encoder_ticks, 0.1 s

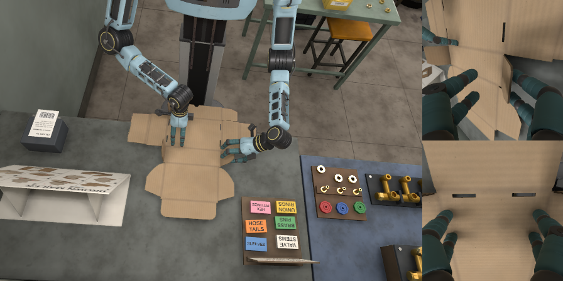R joints 23 20 -62 91 28 -84 -123, 378 -64 16, 5 0 -100, -100 0 -5, 108, tips 19 -62 131, 19 63 131, -19 63 131, -19 -62 131. L joints 18 11 -7 70 53 -86 -90, 486 136 64, 0 -65 -76, 0 76 -65, 41, tips 19 29 132, 19 -28 131, -19 -27 131, -19 29 131. Torso joints 854. Base. Camera 946 -26 1062, -45 8 -89, -5 99 12
2313,2280,1348,3086,2362,1091,643,108,19,-62,131,19,63,131,-19,63,131,-19,-62,131,2258,2176,1966,2840,2656,1073,1025,41,19,29,132,19,-28,131,-19,-27,131,-19,29,131,854,0,0,2048

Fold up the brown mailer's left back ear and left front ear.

2323,2265,1356,3048,2395,1083,620,107,19,-61,131,19,62,131,-19,62,131,-19,-61,131,2261,2139,1904,2917,2544,1057,1144,40,19,28,132,19,-28,131,-19,-28,131,-19,28,131,854,0,0,2048
